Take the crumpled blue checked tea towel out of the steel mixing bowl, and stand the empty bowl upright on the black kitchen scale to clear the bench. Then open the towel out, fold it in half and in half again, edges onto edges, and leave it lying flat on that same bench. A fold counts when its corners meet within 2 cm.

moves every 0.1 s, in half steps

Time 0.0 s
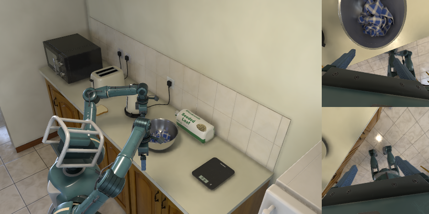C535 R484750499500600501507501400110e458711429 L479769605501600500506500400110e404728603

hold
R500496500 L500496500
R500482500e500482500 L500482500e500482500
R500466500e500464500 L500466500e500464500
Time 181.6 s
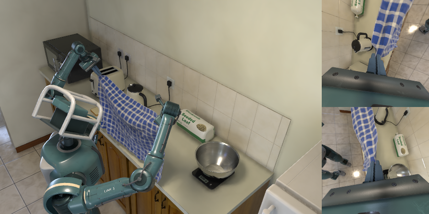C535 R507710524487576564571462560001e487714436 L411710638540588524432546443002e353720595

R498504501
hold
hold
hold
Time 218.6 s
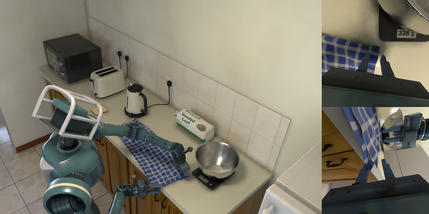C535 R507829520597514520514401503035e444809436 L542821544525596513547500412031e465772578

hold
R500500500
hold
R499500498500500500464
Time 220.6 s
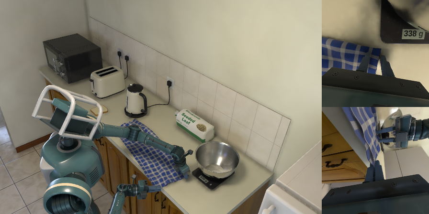C535 R508829520597514520514401503002e444809436 L543828545525596513547500412031e465774577

hold
hold
L500502503500500500495
L497502505
L495502507500500500495
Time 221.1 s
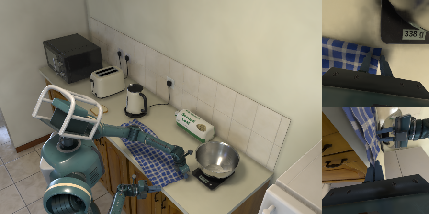C535 R508829520597514520514401503002e444809436 L543828546525596513547500412026e465775577

L496502508
L496502508500500500495
L496502508e499494508
L498502504500500500495
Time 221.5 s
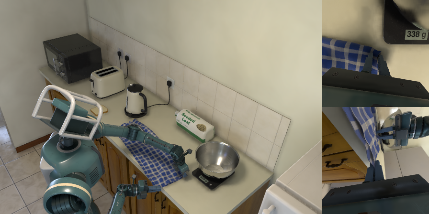C535 R508829520597514520514401503002e444809436 L542828547525596513547500412017e464774579

hold
L500502500501500502497
hold
L501502502500500500497
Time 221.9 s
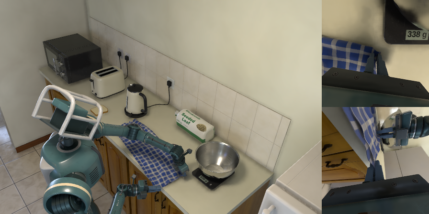C535 R508829520597514520514401503002e444809436 L542828547524596513547500412009e464774579

hold
L500504500500500500497
hold
hold
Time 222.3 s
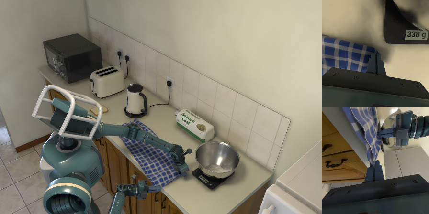C535 R508829520597514520514401503002e444809436 L542827547525596513547500412002e464774579

hold
R500492500491496495500 L501498502
R500482500478492489500e518494488 L501490502500498497500
R502468499465488482500e529490482 L500478503503496495500
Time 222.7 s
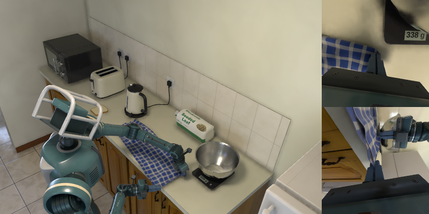C535 R508826521597511523508401513002e445808435 L542826547526596513548500412002e464773580

R502458499453486476500 L499468506505494493500
R503448500446482471500 L499456506504492492500
R504442502447482468500 L501448507505492491500
R507428505453482466500 L503434510505492491500
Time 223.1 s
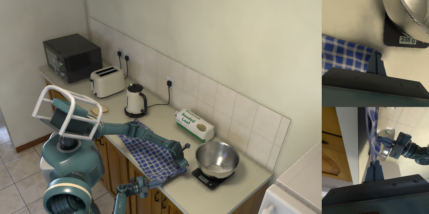C535 R508815521595502532485413548002e453805430 L541817549530593518552500415002e464771582

R508416507457482465500 L504422512507490492500
R509410508460482465500e554460472 L506414513508490491500
R509410508463484466500e557456475 L504416512508490491500
R510410510467486468500 L506416513505490491500
